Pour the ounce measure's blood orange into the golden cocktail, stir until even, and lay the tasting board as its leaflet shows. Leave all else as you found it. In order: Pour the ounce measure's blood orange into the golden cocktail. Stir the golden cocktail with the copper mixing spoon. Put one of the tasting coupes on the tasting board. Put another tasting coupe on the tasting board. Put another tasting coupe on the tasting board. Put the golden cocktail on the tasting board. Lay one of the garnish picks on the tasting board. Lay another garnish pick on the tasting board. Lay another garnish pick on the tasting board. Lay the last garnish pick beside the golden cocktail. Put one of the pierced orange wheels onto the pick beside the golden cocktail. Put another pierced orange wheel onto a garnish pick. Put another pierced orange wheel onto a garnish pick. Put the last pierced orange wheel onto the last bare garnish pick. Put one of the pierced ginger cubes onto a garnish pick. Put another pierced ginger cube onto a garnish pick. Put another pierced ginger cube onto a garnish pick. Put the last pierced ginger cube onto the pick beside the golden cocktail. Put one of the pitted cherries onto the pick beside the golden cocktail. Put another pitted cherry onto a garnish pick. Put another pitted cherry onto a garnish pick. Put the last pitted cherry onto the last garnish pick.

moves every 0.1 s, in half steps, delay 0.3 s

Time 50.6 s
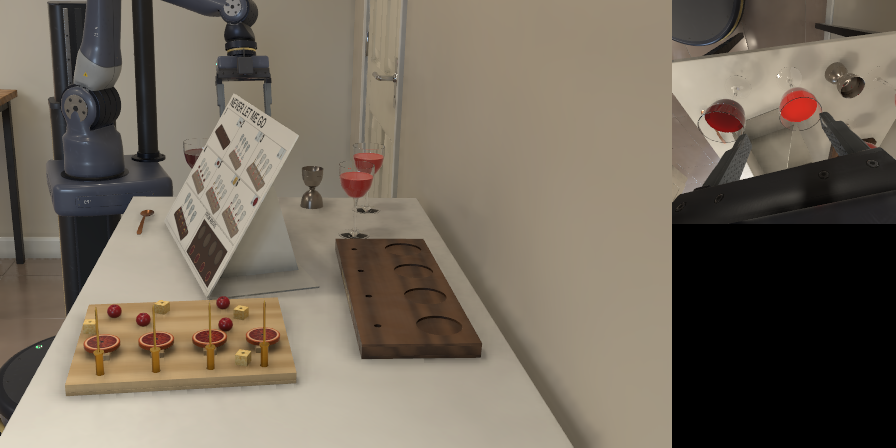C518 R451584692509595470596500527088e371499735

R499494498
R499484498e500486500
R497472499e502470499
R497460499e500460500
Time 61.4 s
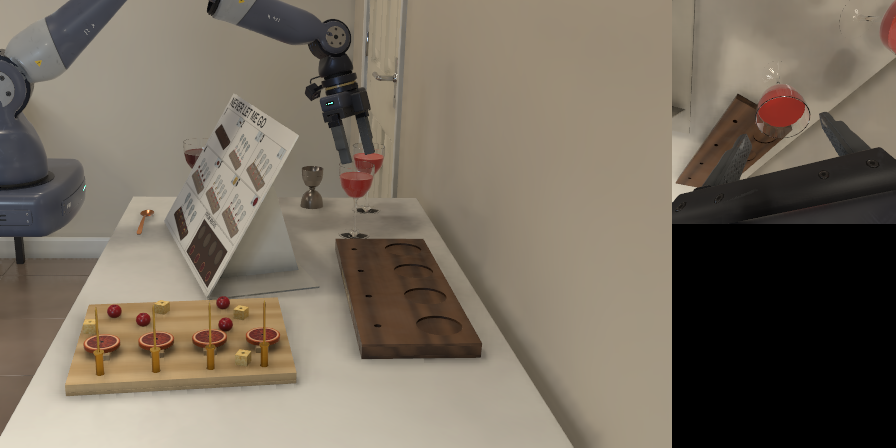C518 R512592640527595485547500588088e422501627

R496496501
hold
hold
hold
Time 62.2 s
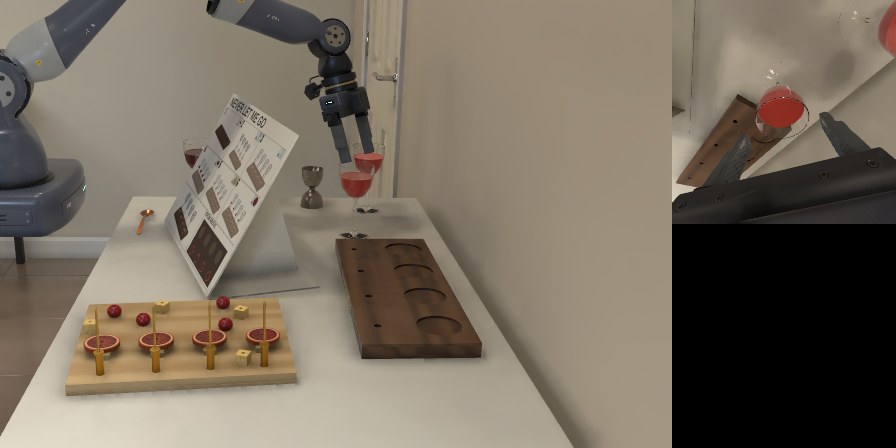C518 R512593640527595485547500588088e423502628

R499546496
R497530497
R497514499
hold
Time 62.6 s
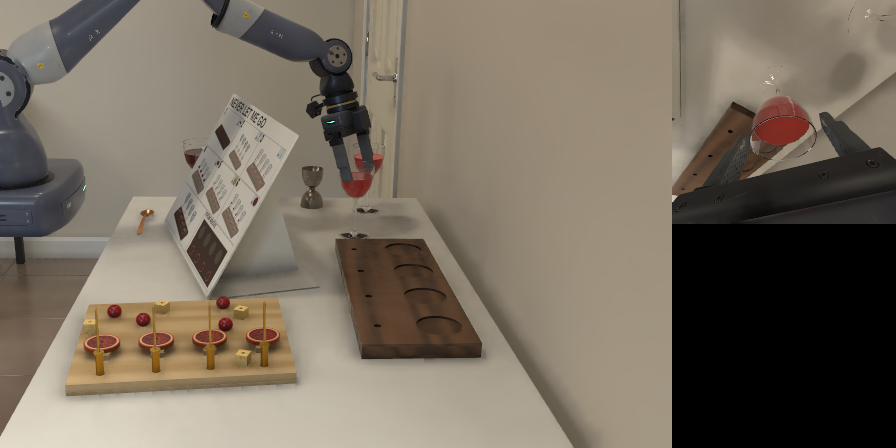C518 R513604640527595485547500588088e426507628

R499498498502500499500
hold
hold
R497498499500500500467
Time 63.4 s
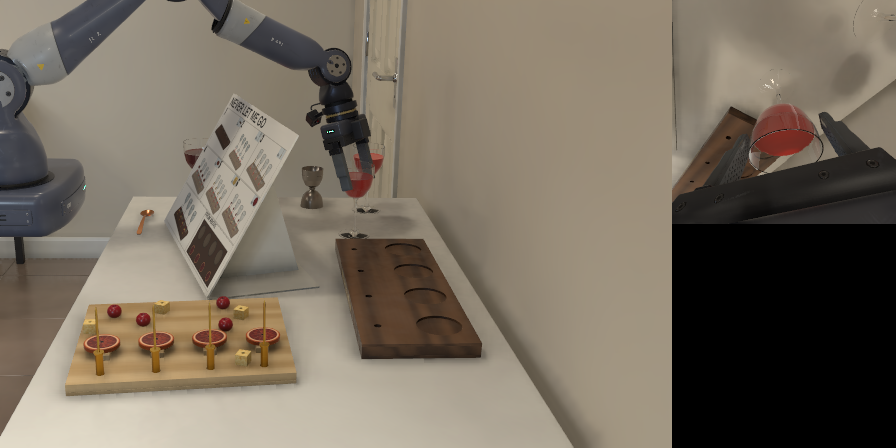C518 R513606640527595486547500588078e427508628

hold
R499492498
R500482494
R504466483
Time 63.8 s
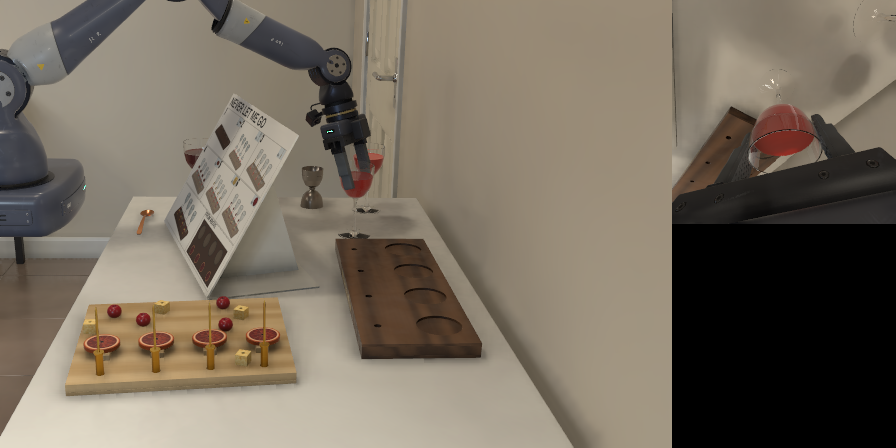C518 R513606640527595486547500588069e427508628

R510458470
R520456449
R528458430
R532466418
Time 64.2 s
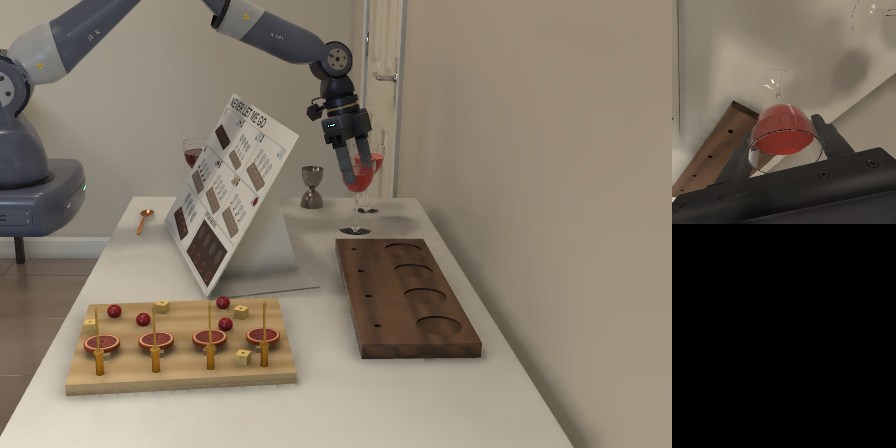C518 R514600637527595486547500588069e426505626

R533474416
R534482413
R535486410499502498500
R535490410
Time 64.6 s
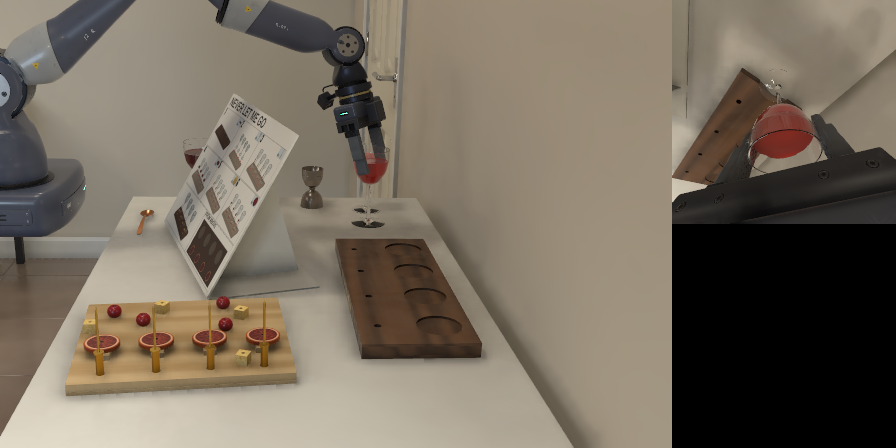C518 R521593620527595486547500588069e427505618

R535492410
R534494413
R533498416
R529502423
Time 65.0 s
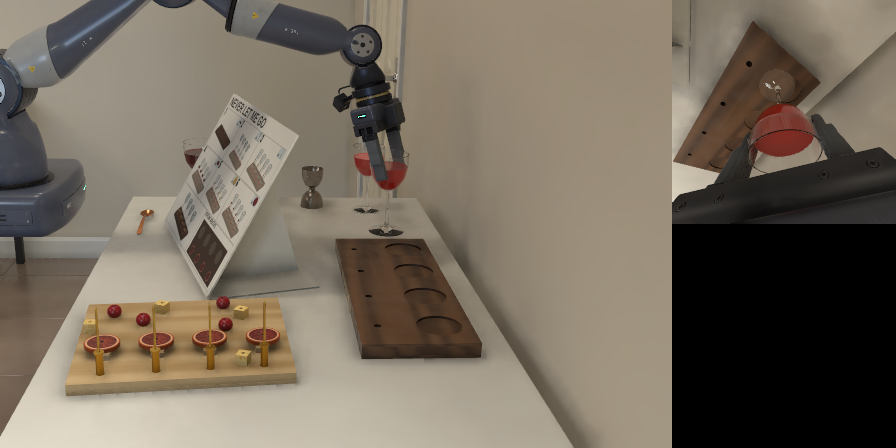C518 R529591601527595486548500588069e432511608

R526504431
R519506447
R514508460
R509508475
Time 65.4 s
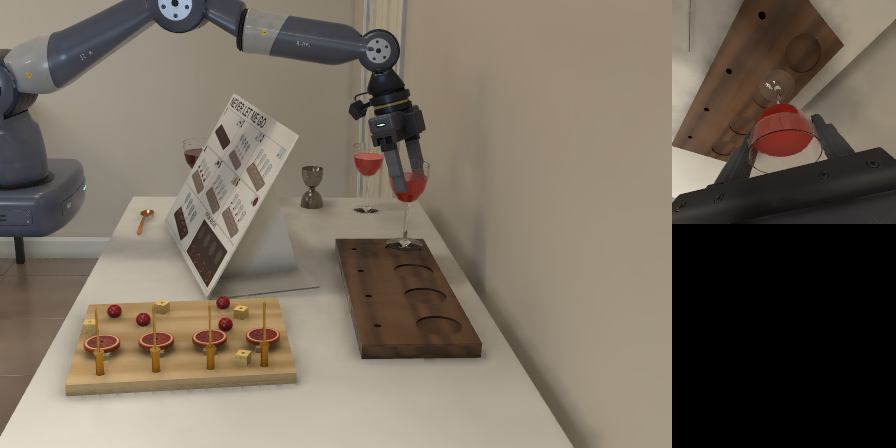C518 R535592584527595486548499588069e436521600

R503506486
R500502494
hold
hold
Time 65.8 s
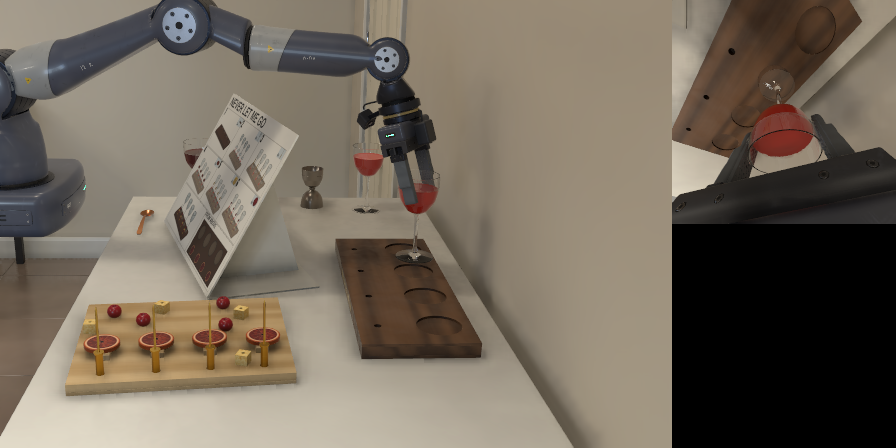C518 R538594578527595486548499588069e438527597

hold
hold
R497504497502502499500
R493510494506502498500
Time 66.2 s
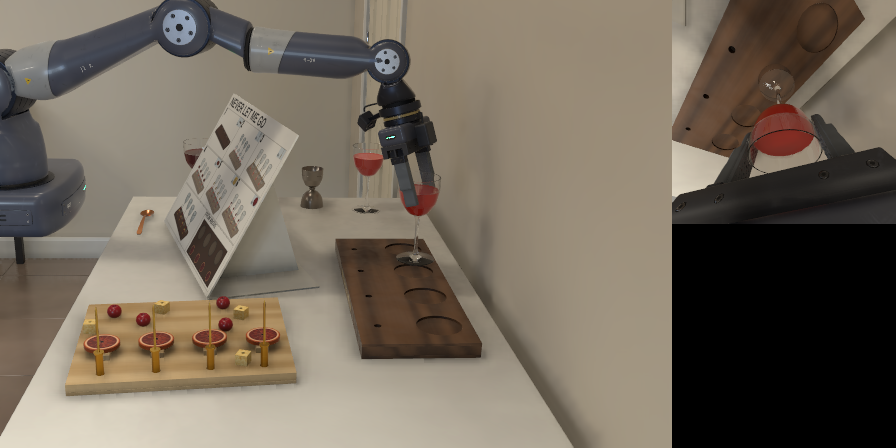C518 R538595578527595486548499588069e438528596

R492514490509500494500
R494510491510498494500
R495508493509500494500
R497508497506500498500
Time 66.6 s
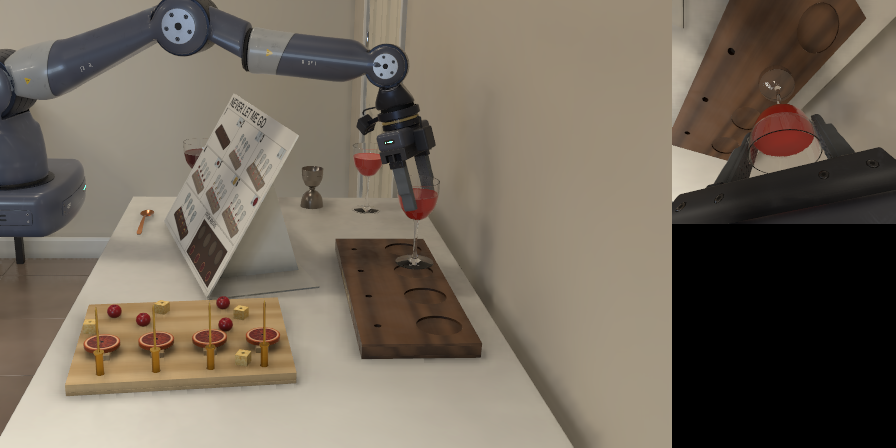C518 R537597577529595489548495587069e437526595

R497506499
R497504499
R497502497
R494498496
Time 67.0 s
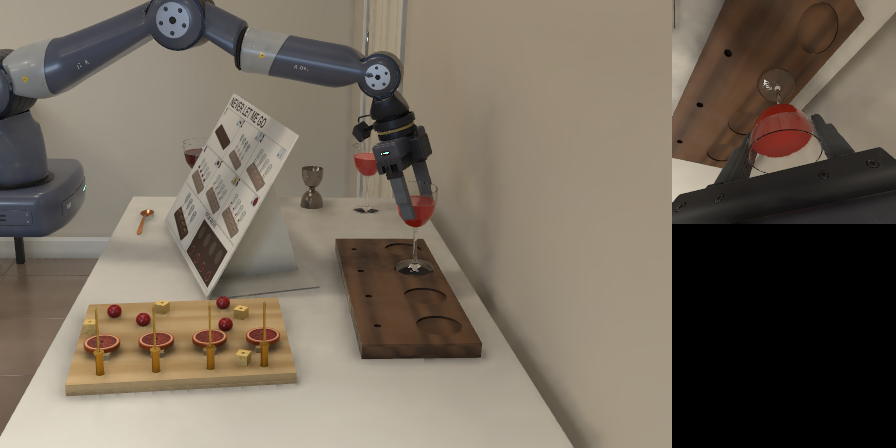C518 R537599576531595493548490587069e437525593

R493496494
R494498496
R498500501494500502500
R503500507489500504500
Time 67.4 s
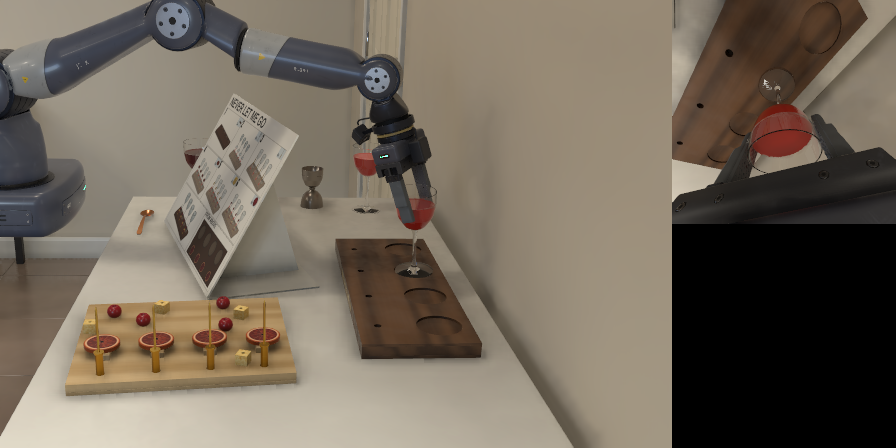C518 R536600575531595493548490587069e437525593

R504504511487500505500
R504506511489500504500
hold
R499502503498500501500
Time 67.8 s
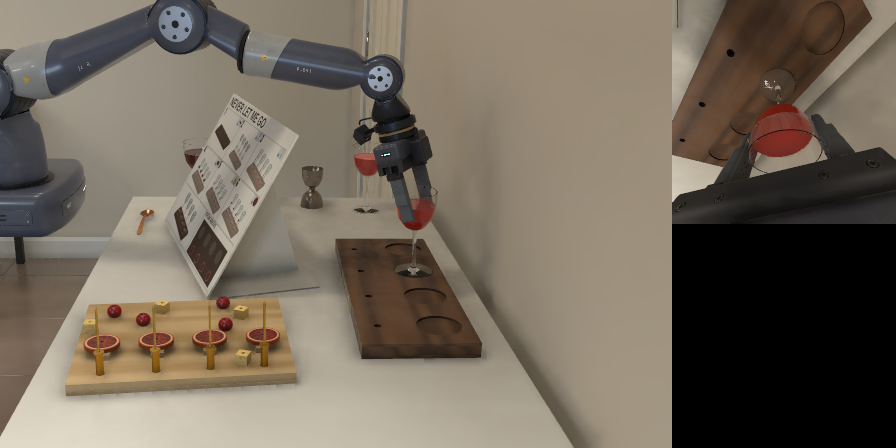C518 R537601577529595488548497588069e438528595

hold
hold
R498498501
hold
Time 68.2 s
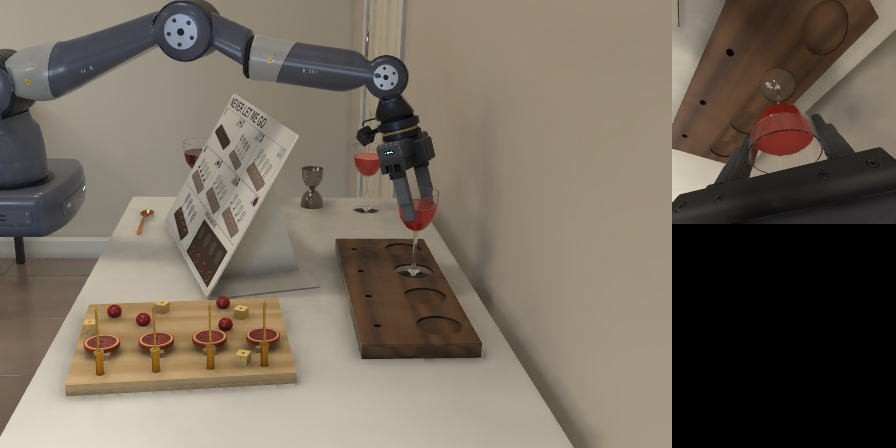C518 R537601577527595485548500588069e439530596

hold
hold
R498496501500500500500
hold
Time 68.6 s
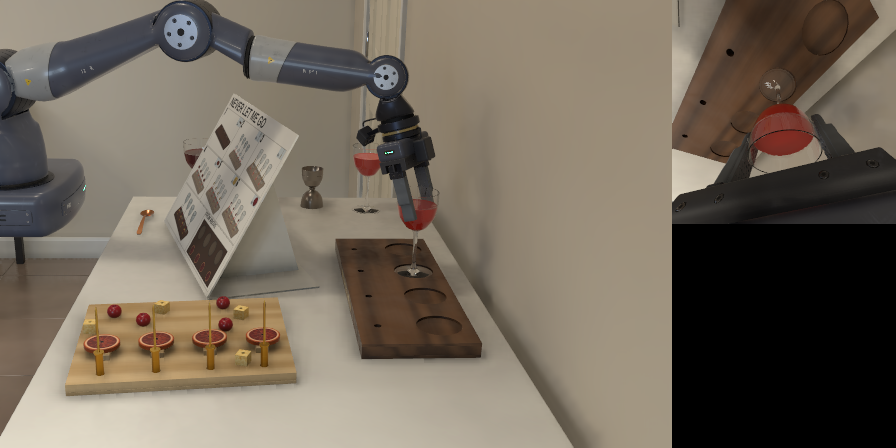C518 R537601577527595485548500588069e439529596

hold
hold
R497498499500500500519
R497500499
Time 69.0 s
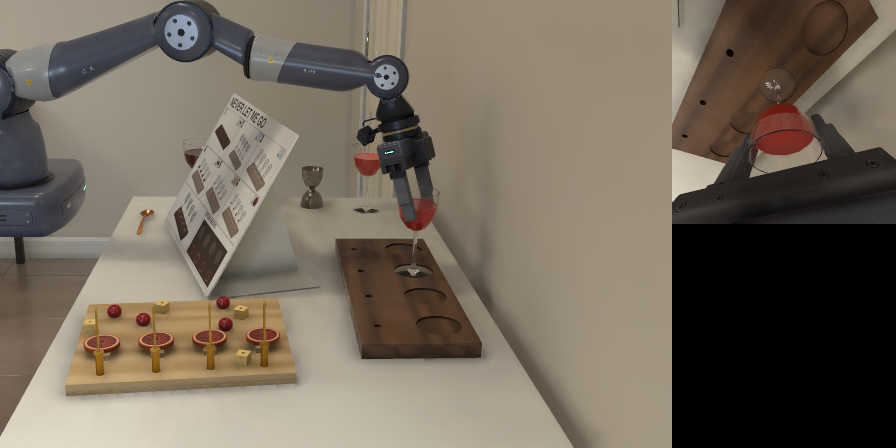C518 R538601578527595484548501588069e439530597

R497502499502500499500
hold
R498500501
hold
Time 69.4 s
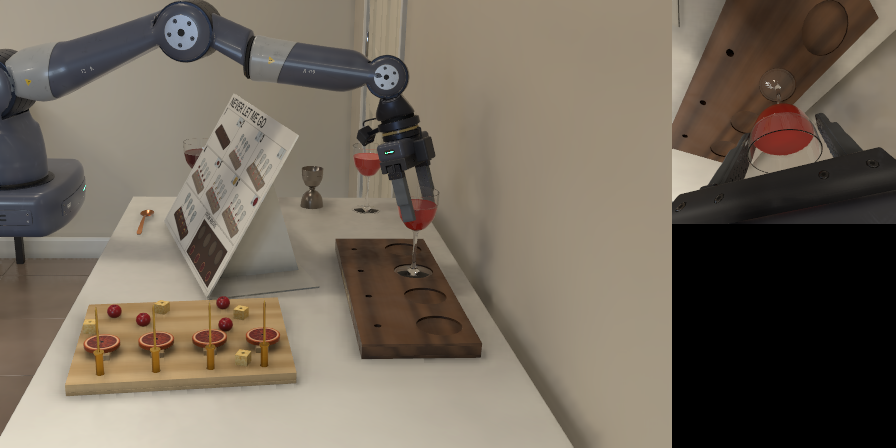C518 R537601578527595485548500588087e439530596

hold
hold
hold
R497486499
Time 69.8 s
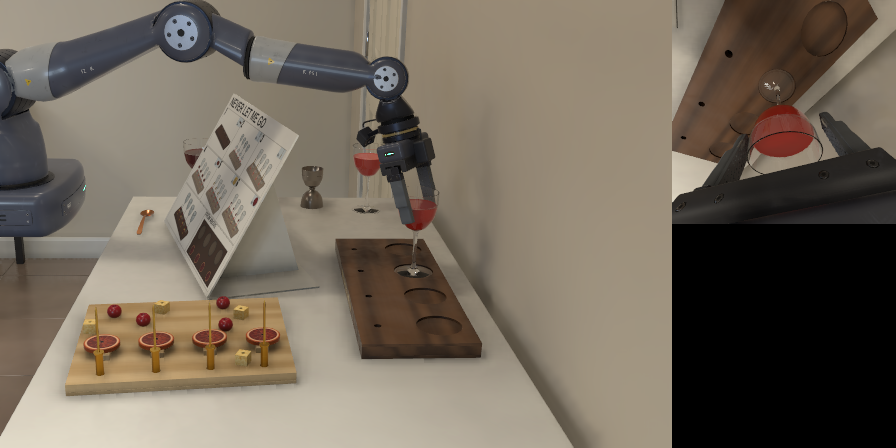C518 R538601578527595485548500588088e439530596

R497468499
R498446505
R496432517500498500500
R489426543500494500500
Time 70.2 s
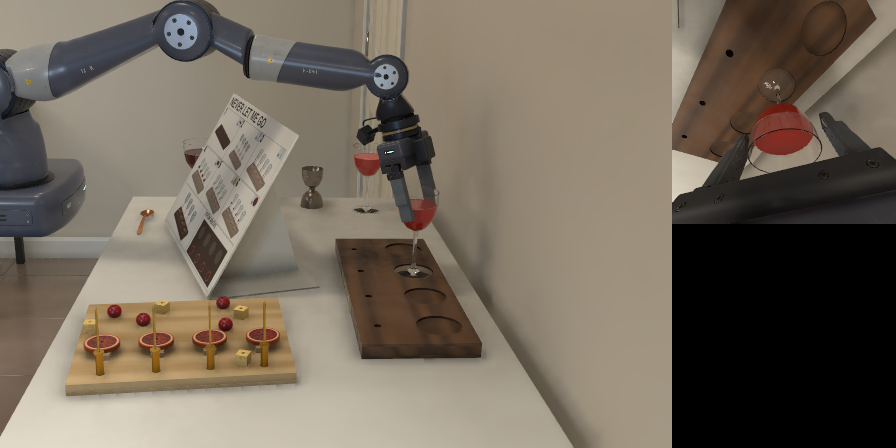C518 R537599578527595485548500588088e439529596

R485426571500490500500
R481440598500486500500
R480458610500482500500
R477474615501480502500
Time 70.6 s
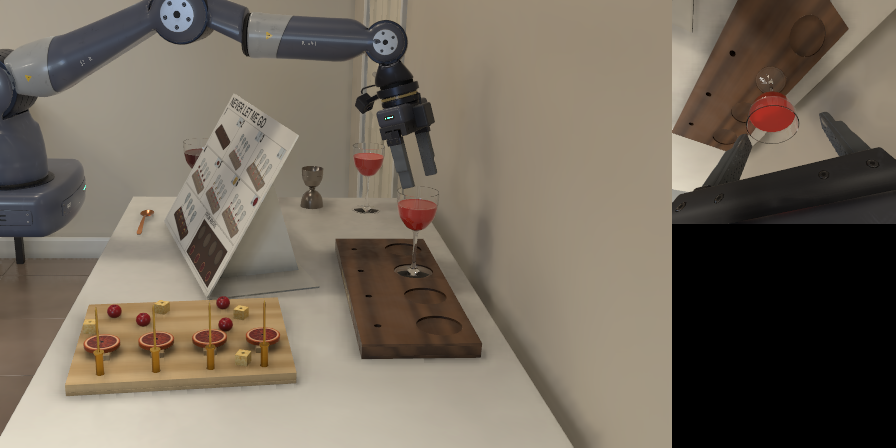C518 R536583586528595486545500590088e436520601

R476484617501480502500
R477492619500480500500
R477496619500480500500
R477502619500480500500
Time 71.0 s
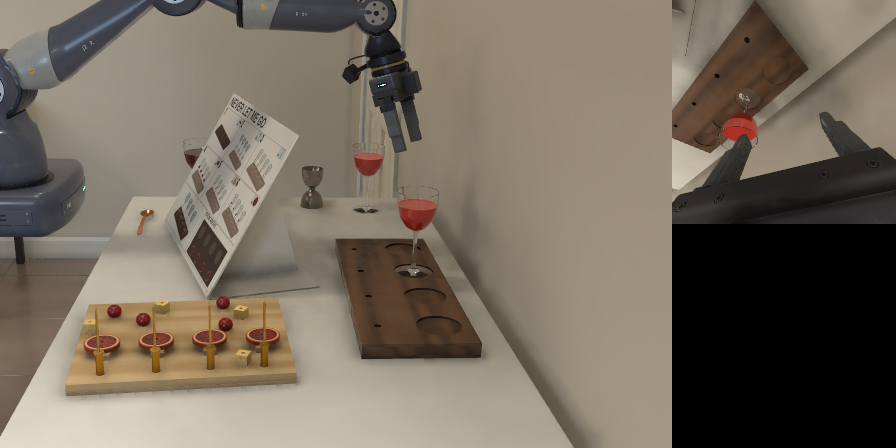C518 R532577611529595490531500595088e431511612

R477508619500480500500
R477512619502480499500
R477516619502480499500
R477518615500480500500
